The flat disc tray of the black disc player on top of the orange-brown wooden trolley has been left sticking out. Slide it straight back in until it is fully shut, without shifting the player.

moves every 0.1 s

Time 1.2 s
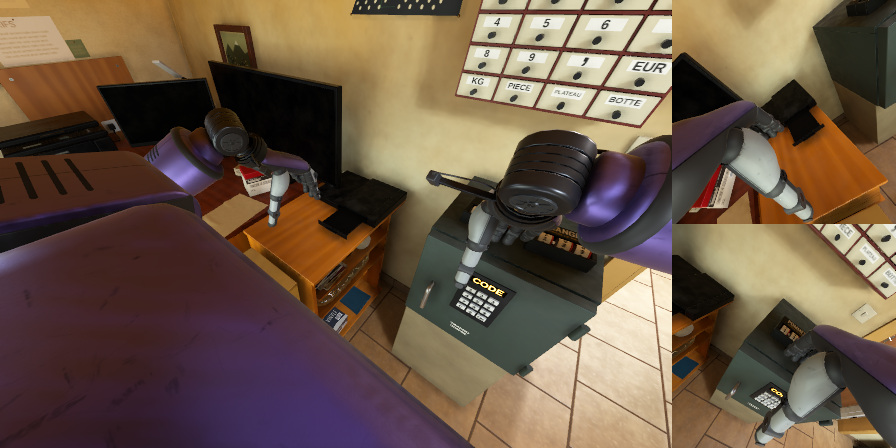C542 R586619353500600500565500576168t526482716i537682718m507683719r478684713l451681680e658550250 L463634421499600500436500423168t526518716i537318718m507317719r478316713l451319680e341613347

R500499499 L498499499
Lt512493502i501494498m500498500
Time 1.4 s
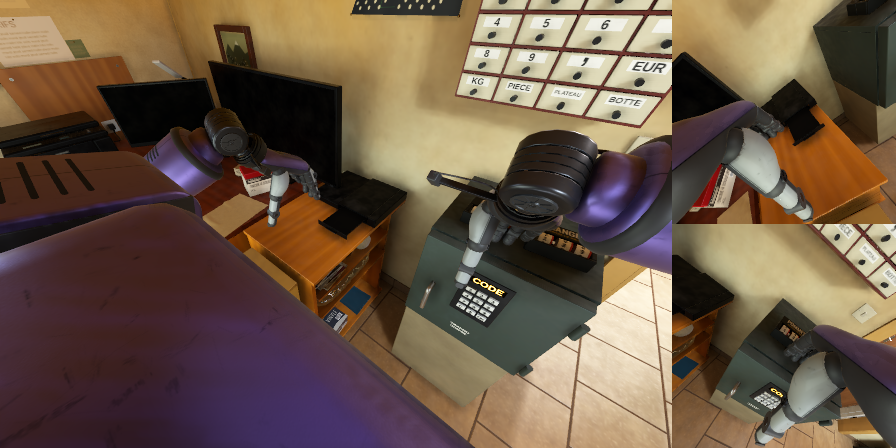C542 R586619353500600500565500576168t526482716i537682718m507683719r478684713l451681680e658550250 L463634421499600500436500423168t527518716i537317718m507317719r478316713l451319680e341613347

Lt564454501i503474488m500484498r499493498l499499499
Lt599402476i506449470m500460492r498479493l495492495
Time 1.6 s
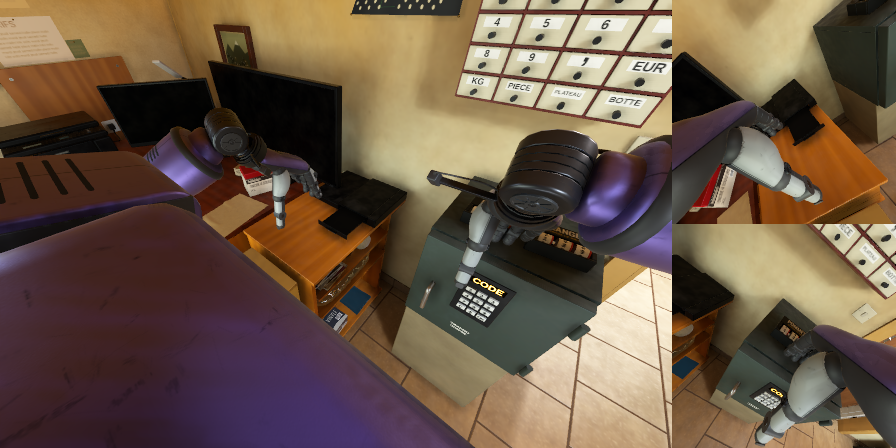C542 R586619353500600500565500576168t526482716i537682718m507683719r478684713l451681680e658550250 L463634421499600500436500423168t552504720i538309715m507311719r478314712l451320680e341613347

Lt583362440i508443458m500441479r494449475l489482487
Lt512357420i506463469m501440465r493450471l483468473
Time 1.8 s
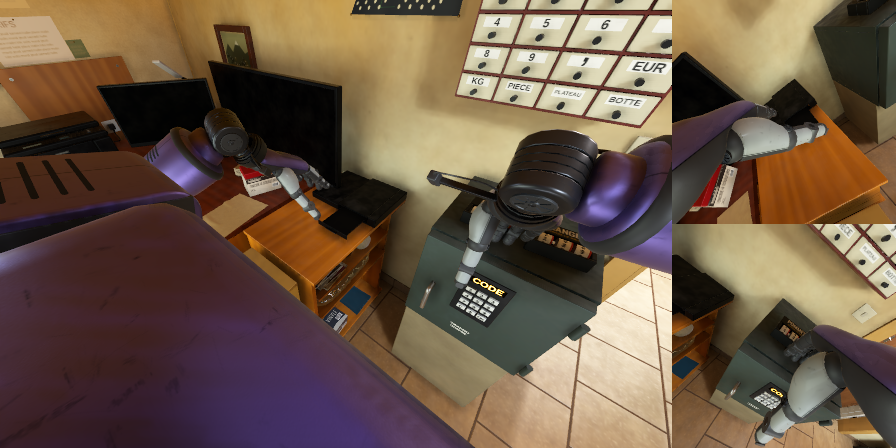C542 R586619353500600500565500576168t526482716i537682718m507683719r478684713l451681680e658550250 L463634421500600500436500423103t639391674i544262685m507261704r474274696l444309674e341613347

Lt466401440m501468478r494462471l485473474
Lt467457475i502492491m500483485r497485486l490485484
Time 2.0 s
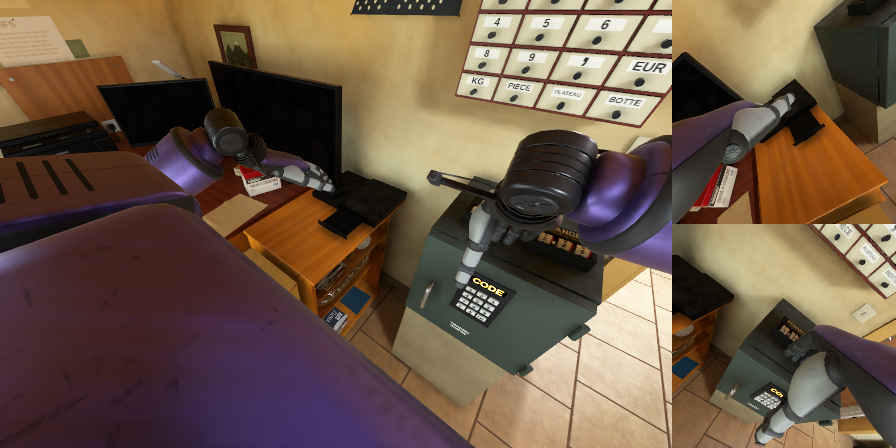C542 R586619353500600500565500576168t526482716i537682718m507683719r478684713l451681680e658550250 L463634421499600500436500423056t617332637i545259681m508240687r470256681l435294661e341613347

Lt485490496i502494493m500496497l496494493
Lt495508512i503508506m500548530r501521518l499502501
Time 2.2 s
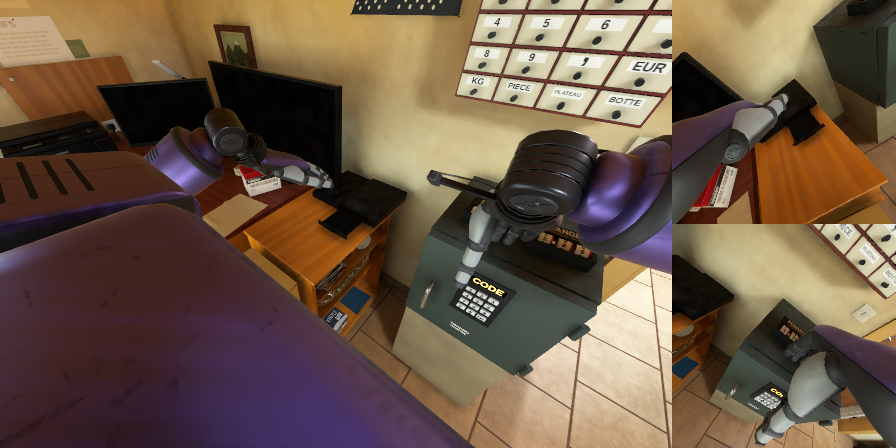C542 R586619353500600500565500576168t526482716i537682718m507683719r478684713l451681680e658550250 L463634421499600500436500423050t604323633i546257679m507235683r469251675l432292658e341613347

Lt486520524i504523519m501648526r506605537l504543523
Lt473530527i504539526m502682452r512671486l520616510
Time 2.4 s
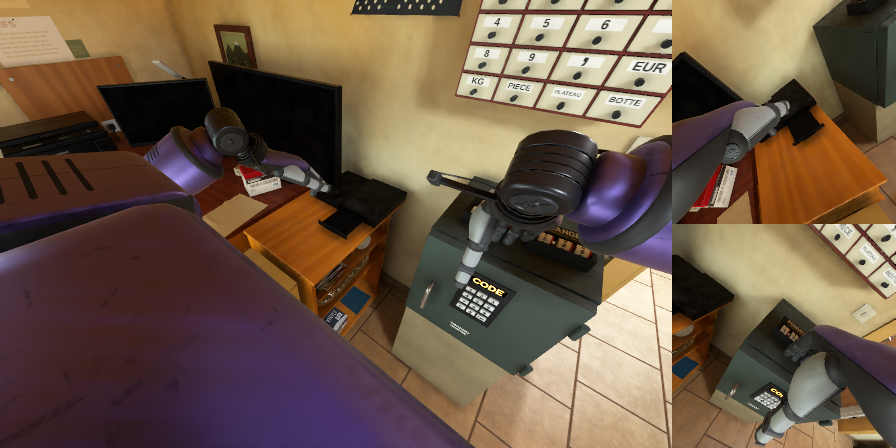C542 R586619353500600500565500576168t526482716i537682718m507683719r478684713l451681680e658550250 L463634421499600500436499423014t596332647i548273694m508309720r472293704l433305670e341612347

Lt462530520i503529517m502623399r511644410l528633448
Lt470516506r507563397l518582413
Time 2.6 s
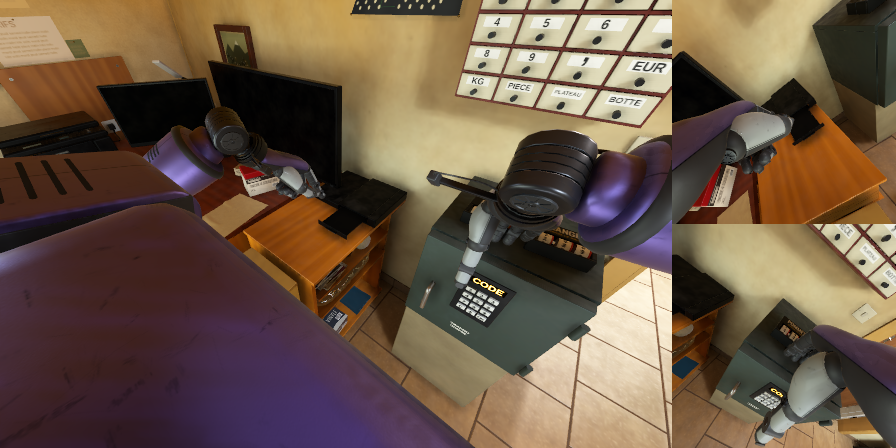C542 R586619353500600500565500576168t526482716i537682718m507683719r478684713l451681680e658550250 L463634421499600500436499423000t565357665i550306714m510432632r483436634l455433638e341612348

Lt486508501i501503500m500503471l511520440
Lt498505500i500501499m500500489l504499482
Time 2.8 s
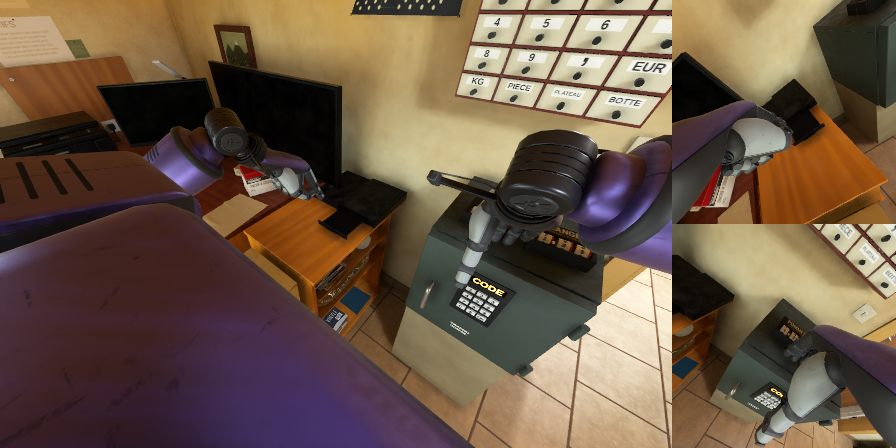C542 R586619353500600500565500576168t526482716i537682718m507683719r478684713l451681680e658550250 L463634421499600500436500423000t558360665i550311716m510432620r483435606l461437602e341613347

Lt500500498i500497498m500498492r500499496l502499497
L498504498500502500500t499502500i500495497m500498494l501499497
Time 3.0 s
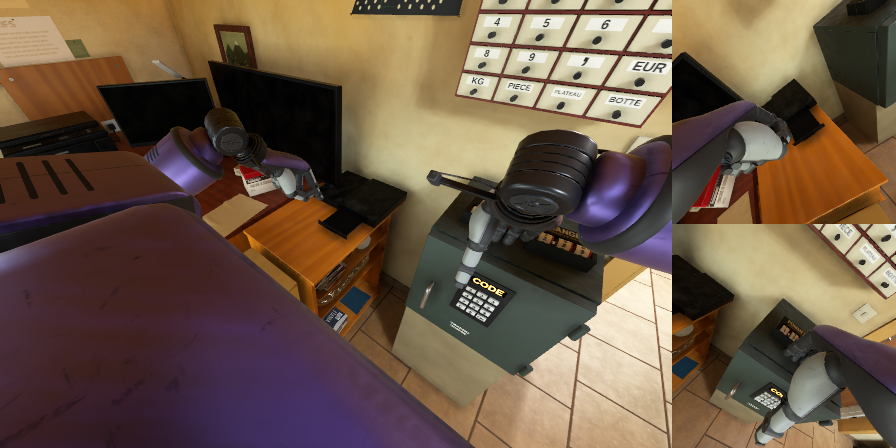C542 R586619353500600500565500576168t526482716i537682718m507683719r478684713l451681680e658550250 L463634421499600500436500423000t558361665i549314717m510430613r483434604l462436600e341613347

L495511496500504499500t500502500i501494496l500500497
L491521494500508499500t500502500l500499497
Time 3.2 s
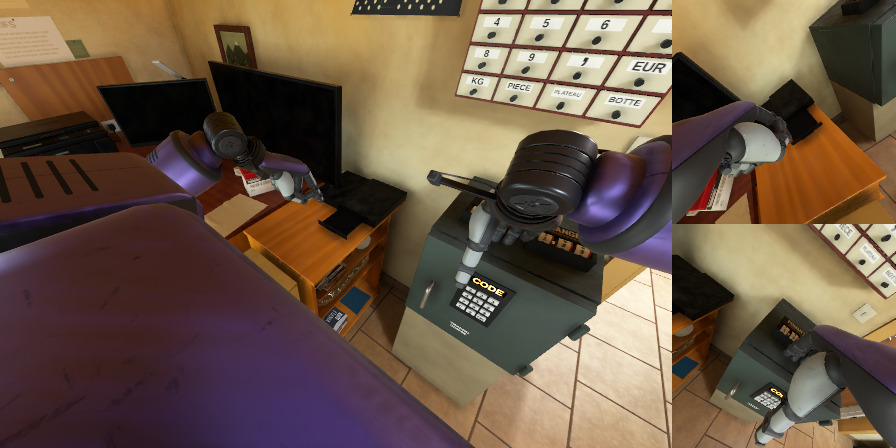C542 R586619353500600500565500576168t526482716i537682718m507683719r478684713l451681680e658550250 L462637420500600500433500426000t558363665i550311715m510430612r483434603l462436598e340614345

L489530493501511499500i501495497l500499497
L488537494501513499500i500498498
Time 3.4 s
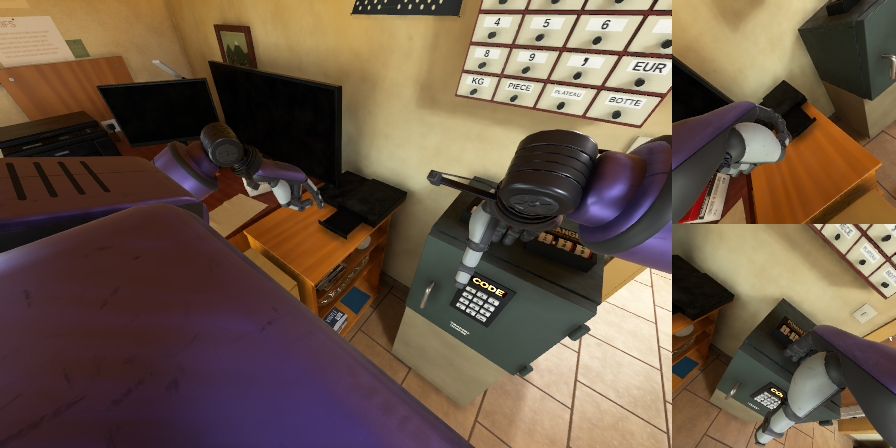C542 R586619353500600500564500576168t526482716i537682718m507683719r478684713l451681680e658550250 L459644419500600501426501433000t558363665i551307713m510430612r483434603l462435596e339619339

L489540494500513499500
L490541497500513499500
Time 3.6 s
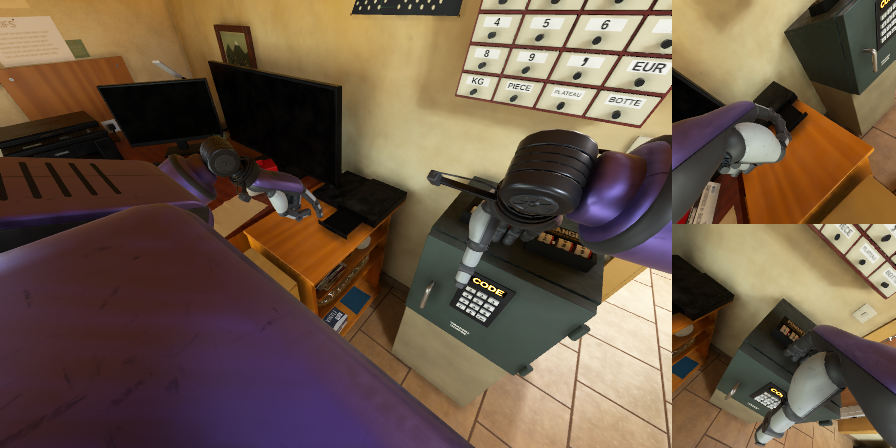C542 R586619353500600500565500576168t526482716i537682718m507683719r478684713l451681680e658550250 L457653418501600501419501441000t558363665i550308713m510430612r483434603l462435596e338623332

L492542500501513499500
L496541503501513499500
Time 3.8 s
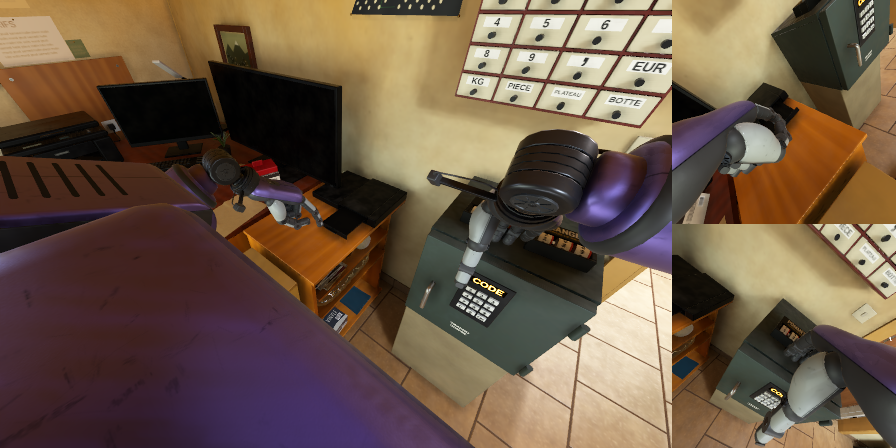C542 R586619353500600500565500576168t526482716i537682718m507683719r478684713l451681680e658550250 L456660418501600501415502448000t558363665i550308712m510430612r483434603l462435596e337625328

L500537508501512498500
L503530511501510499500
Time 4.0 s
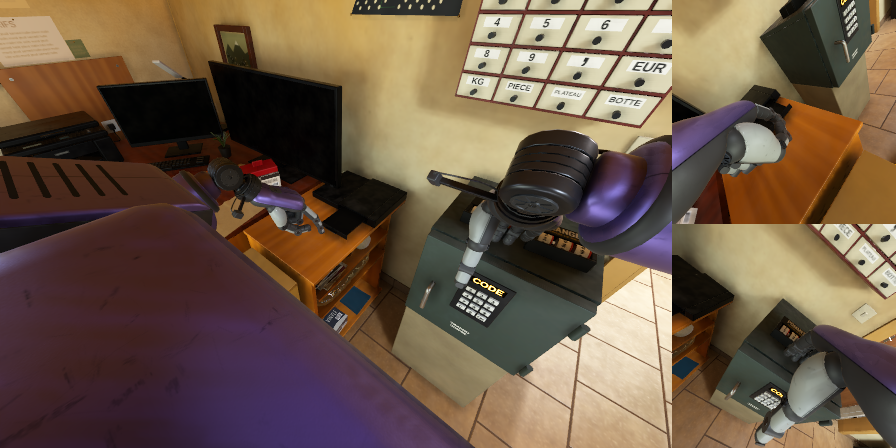C542 R586619353500600500565500576168t526482716i537682718m507683719r478684713l451681680e658550250 L457668420502600501410502457000t558363665i550308712m510430612r483434603l462435596e338625327

L504521512501507499500
L503510510501503499500
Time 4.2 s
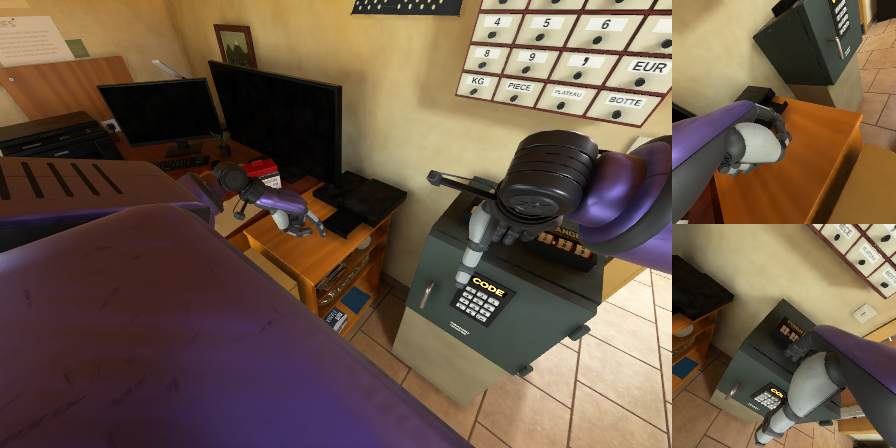C542 R586619353500600500565500576168t526482716i537682718m507683719r478684713l451681680e658550250 L458674423502600500407502463000t557363665i550308712m510430612r483434603l462435596e338625330

hold
hold
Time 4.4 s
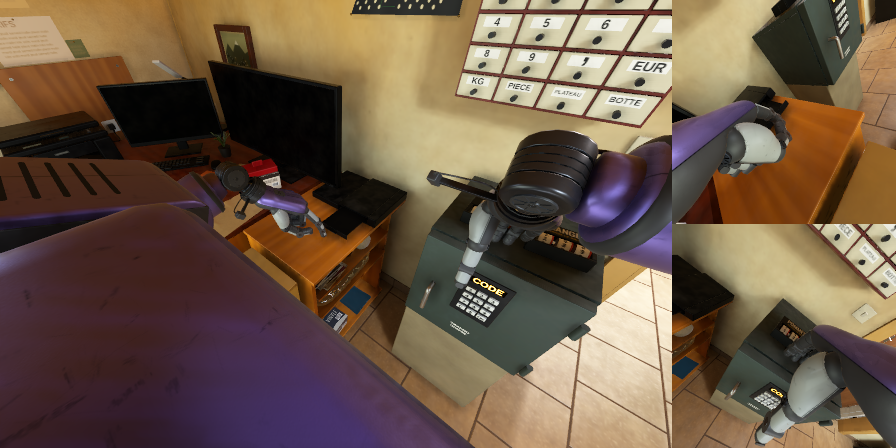C542 R586619353500600500565500576168t526482716i537682718m507683719r478684713l451681680e658550250 L458675424502600500407502463000t558363665i550308712m510430612r483434603l462435596e339624331

hold
R499499499
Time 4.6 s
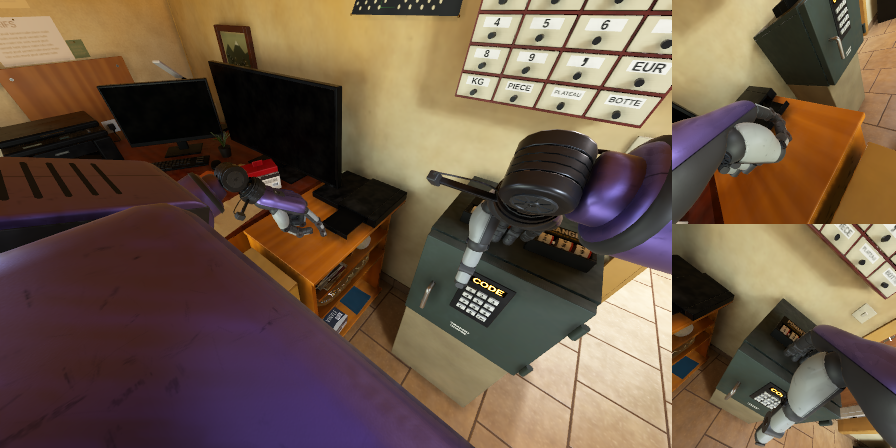C542 R586619353500600500565500576168t526482716i537682718m507683719r478684713l451681680e658550250 L458674424503600501407503463000t558363665i550308712m510430612r483434603l462435596e339625330

hold
hold
L500498498
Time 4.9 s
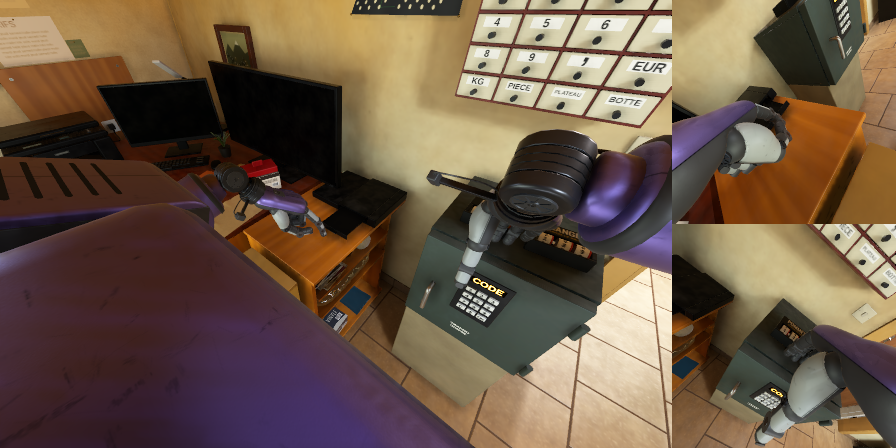C542 R586619353500600500565500576168t526482716i537682718m507683719r478684713l451681680e658550250 L458674424503600501407503463000t558363665i550308712m510430612r483434603l462435596e339625330

hold
hold
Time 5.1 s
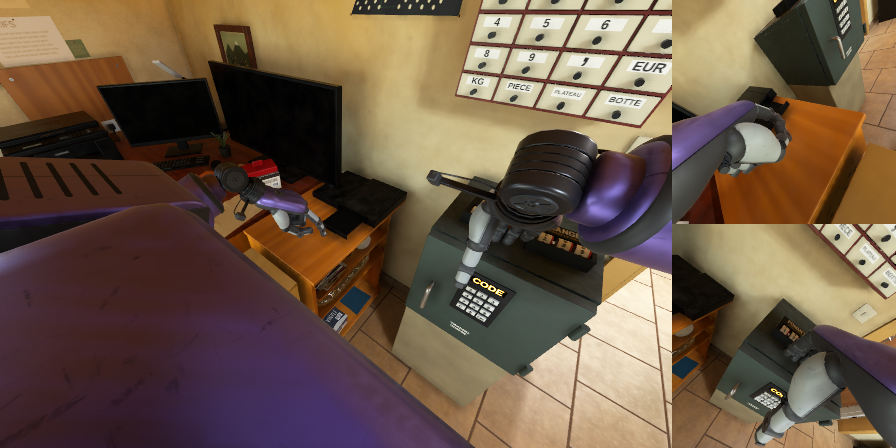C542 R586619353500600500565500576168t526482716i537682718m507683719r478684713l451681680e658550250 L458674424503600501407503463000t558363665i550308712m510430612r483434603l462435596e339625330

L500500500
L503501504500501499500
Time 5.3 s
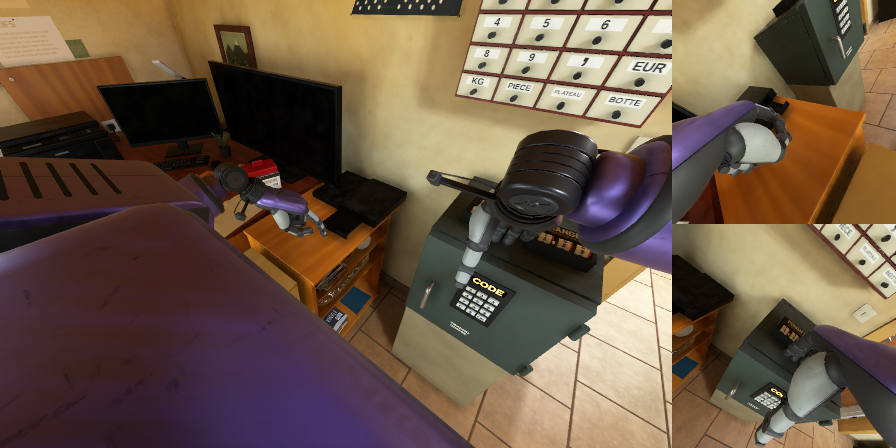C542 R586619353500600500565500576168t526482716i537682718m507683719r478684713l451681680e658550250 L458674424503600501407503463000t558363665i550308712m510430612r483434603l462435596e339625330

L507502508
L510502511
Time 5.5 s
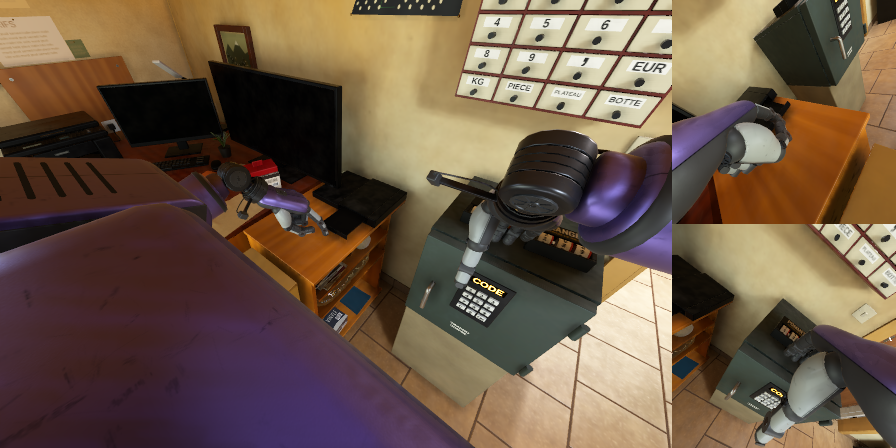C542 R586619353500600500565500576168t526482716i537682718m507683719r478684713l451681680e658550250 L460675426503600501407503464000t558363665i550308712m510430612r483434603l462435596e340625333

L512502513
L514500516
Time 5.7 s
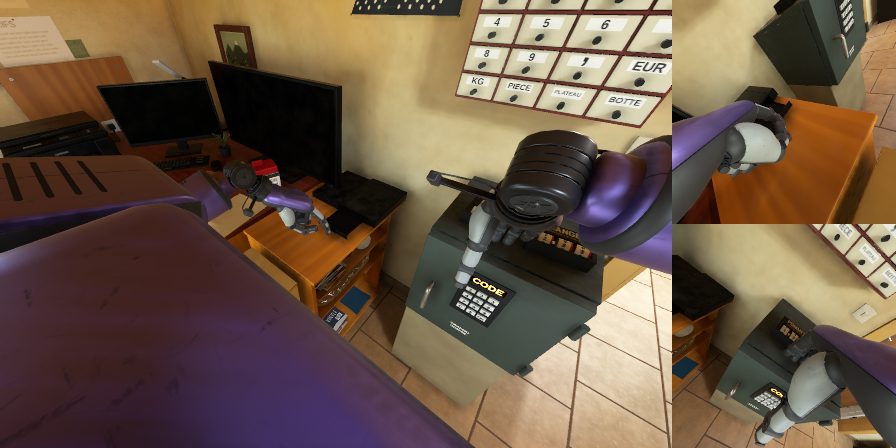C542 R586619353500600500565500576168t526482716i537682718m507683719r478684713l451681680e658550250 L462676429503600500407503464000t558363665i550309713m510430612r483434603l462435596e342624337

L516499519
L518498521i500498499
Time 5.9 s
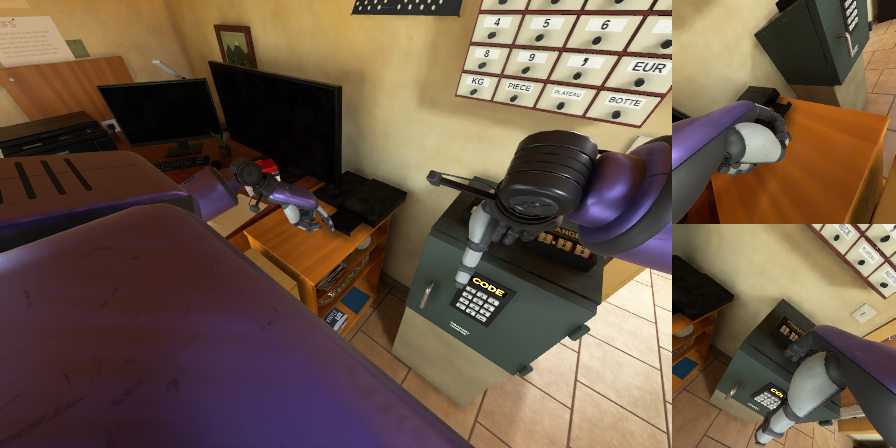C542 R586619353500600500565500576168t526482716i537682718m507683719r478684713l451681680e658550250 L467676434502600499407502464000t558363665i551310713m510430612r483434603l462435596e345623342

L518498522i500497499
L518498521
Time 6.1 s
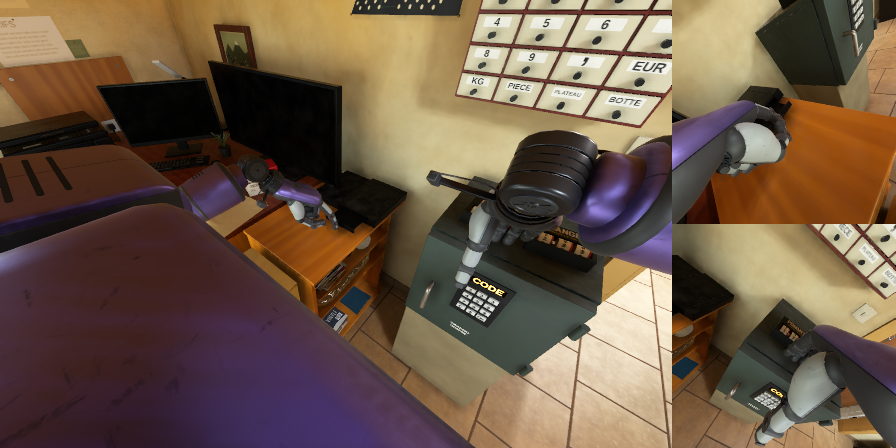C542 R586619353500600500565500576168t526482716i537682718m507683719r478684713l451681680e658550250 L470676437502600499407501464000t558363665i551310713m510430612r483434603l462435596e348622348

L518498521i499496499
L518498521
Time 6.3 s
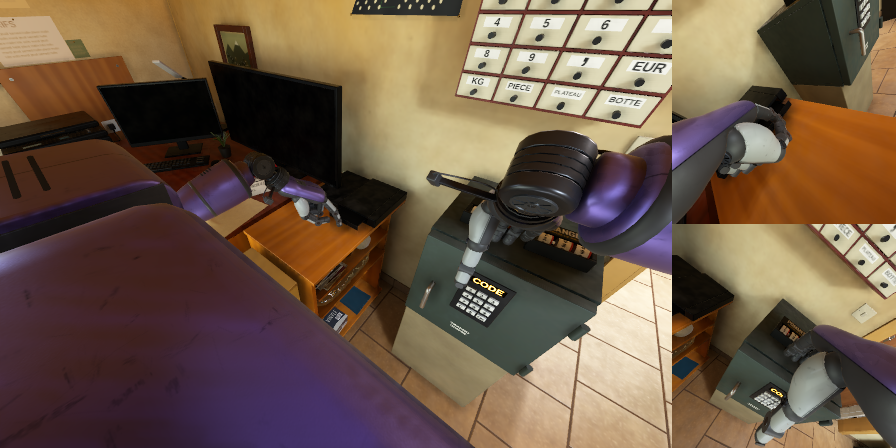C542 R586619353500600500565500576168t526482716i537682718m507683719r478684713l451681680e658550250 L475676443502600499407501464000t558364665i551308713m510430612r483434603l462435596e352622353

L517497521
L515497518
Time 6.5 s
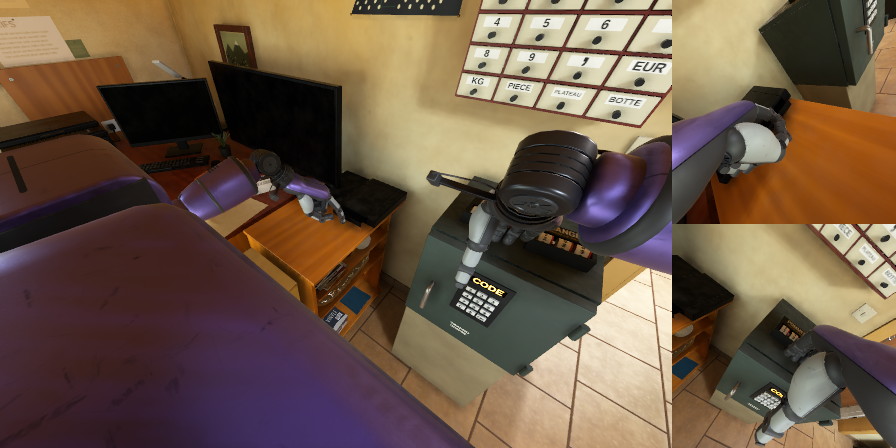C542 R586619353500600500565500576168t526482716i537682718m507683719r478684713l451681680e658550250 L478676448501600499407501464000t558363665i551308713m510430612r483434603l462435596e356622357

L513498514
L511498511i499497499
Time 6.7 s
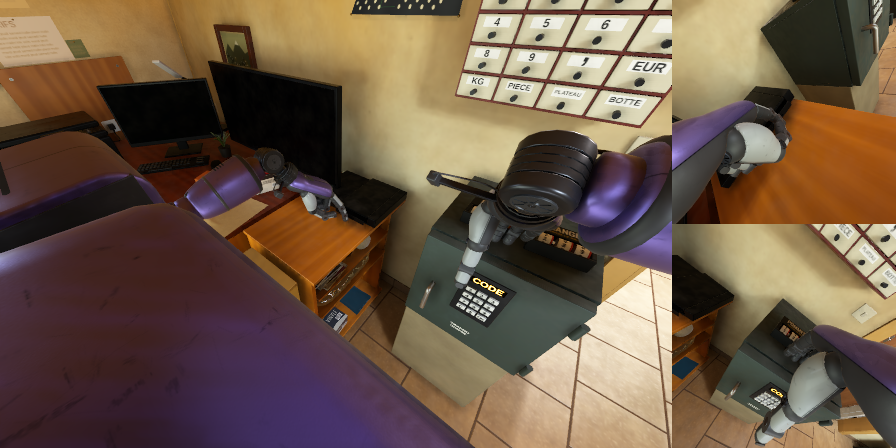C542 R586619353500600500565500576168t526482716i537682718m507683719r478684713l451681680e658550250 L481676451502600499407501464000t558363665i550308713m510430612r483434603l462435596e360623359

L508498509
L506498506i500497498
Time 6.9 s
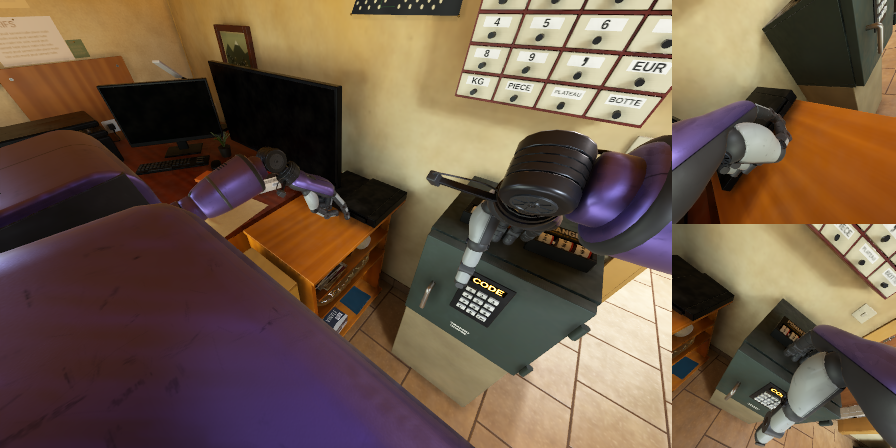C542 R586619353500600500565500576168t526482716i537682718m507683719r478684713l451681680e658550250 L483676453502600500407502464000t558363665i550308713m510430612r483434603l462435596e362623361

L503499504
L501499502
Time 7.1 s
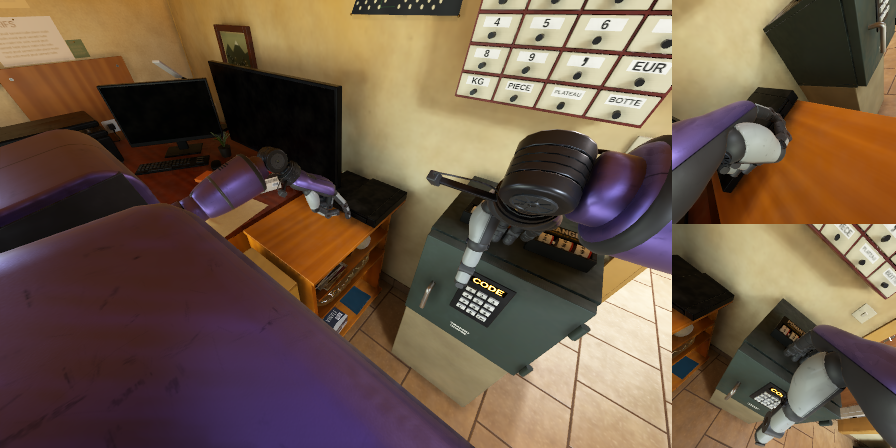C542 R586619353500600500565500576168t526482716i537682718m507683719r478684713l451681680e658550250 L483676453503600500407503464000t558363665i550309712m510430612r483434603l462435596e363624361

hold
hold
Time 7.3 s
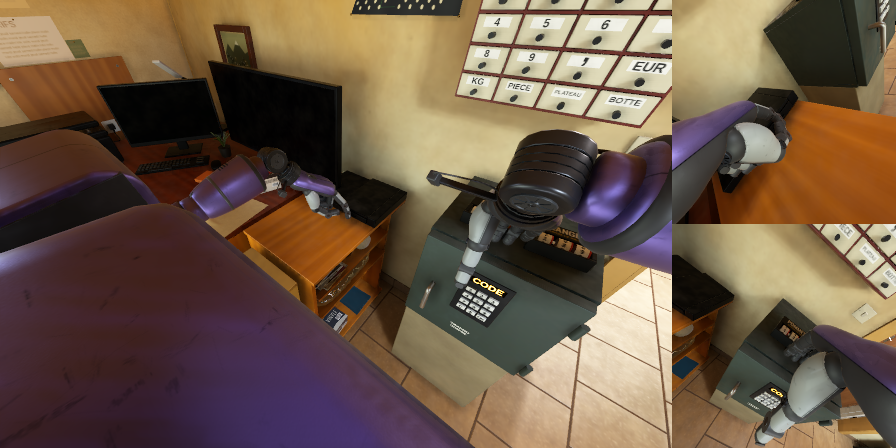C542 R586619353500600500565500576168t526482716i537682718m507683719r478684713l451681680e658550250 L484676453503600501407503464000t558363665i551309712m510430612r483434603l462435596e363624361

L493496492
L486493484i499495499
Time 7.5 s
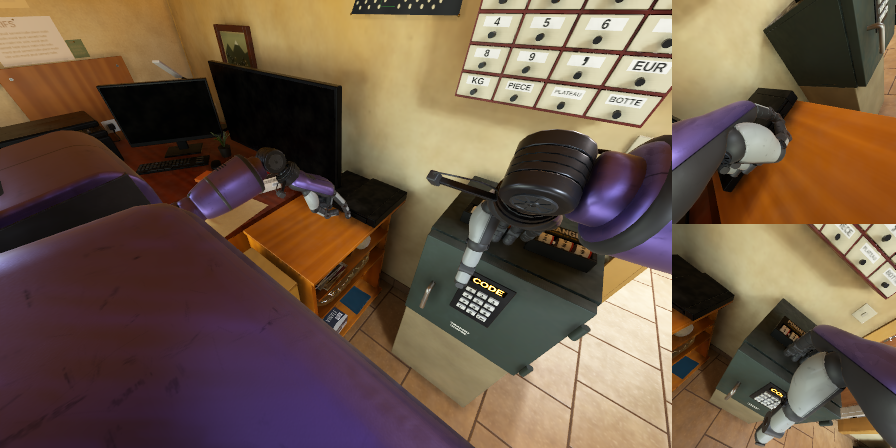C542 R586619353500600500565500576168t526482716i537682718m507683719r478684713l451681680e658550250 L483675452503600501407503464000t558363665i550307711m510430612r483434603l462435596e361623360

L478487475i500499500e485498488
L473482469i500502501e481495486
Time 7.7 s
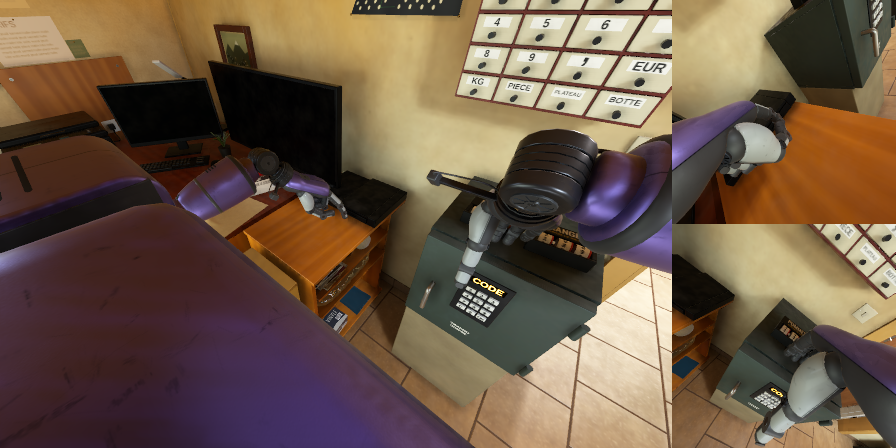C542 R586619353500600500564500576168t526482716i537682718m507683719r478684713l451681680e658550250 L479673448505600502407505463000t558364665i550305711m510430612r483434603l462435596e356622356

L472475468i500503501e480490489
L474469468e484487495
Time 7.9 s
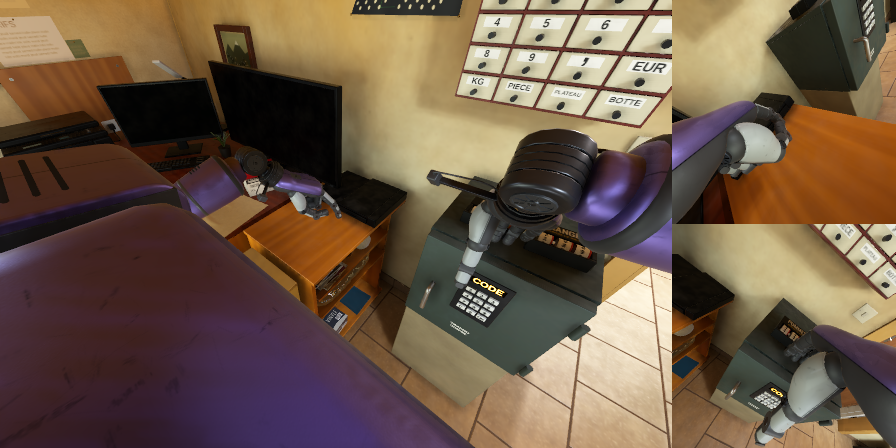C542 R586619353500600500564500576168t526482716i537682718m507683719r478684713l451681680e658550250 L472665440506600505408508463000t558363665i550307712m510430612r483434603l462435596e348621349

L478466472
L483467477
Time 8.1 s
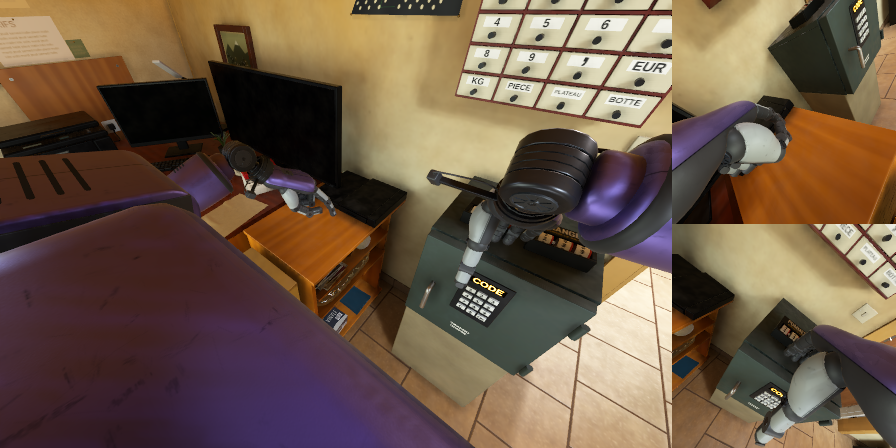C542 R586619353500600500564500576168t526482716i537682718m507683719r478684713l451681680e658550250 L467658435506600505408508462000t558364665i550307712m510430612r483434603l462435596e344620344

L489473483
L494479488
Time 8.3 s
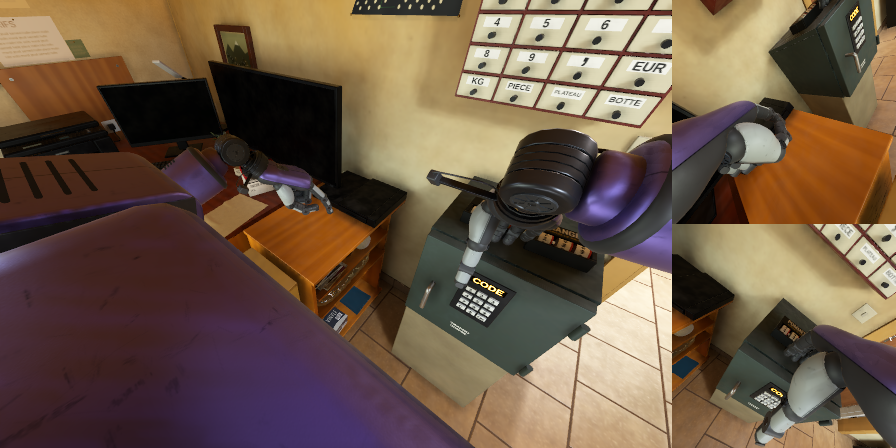C542 R586619353500600500564500576168t526482716i537682718m507683719r478684713l451681680e658550250 L464653432506600504408507462000t558364665i550308712m510430612r483434603l462435596e342619342

L498488493
hold
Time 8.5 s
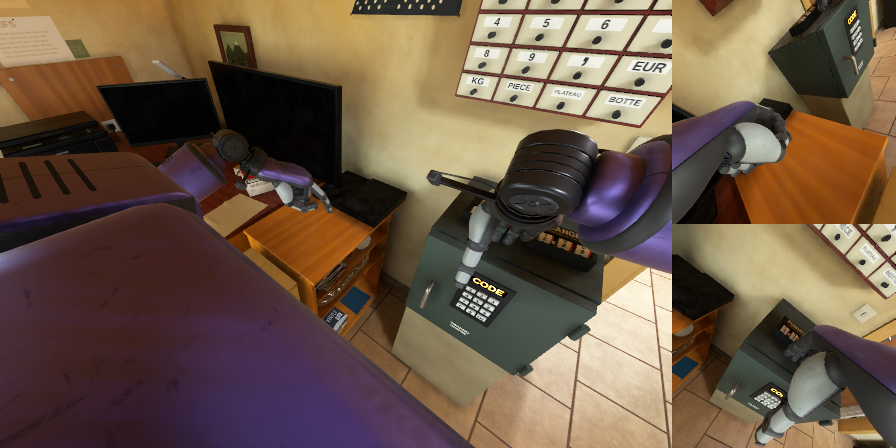C542 R586619353500600500565500576168t526482716i537682718m507683719r478684713l451681680e658550250 L464651431505600503407505463000t558364665i550308712m510430612r483434603l462435596e342618344

hold
hold
